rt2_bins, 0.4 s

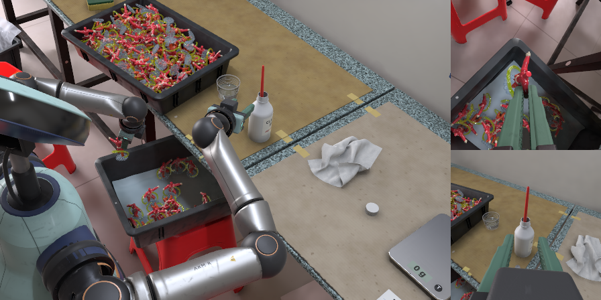R 589 82 957, 79 47 -40, 51 -86 -1, 34. L 421 401 665, 3 42 -91, 76 57 29, 6. Camera -101 -715 1868, 44 55 -71, 80 -60 3

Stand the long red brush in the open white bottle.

0 128 128 128 128 128 128 147 137 130 61 148 127 128 255
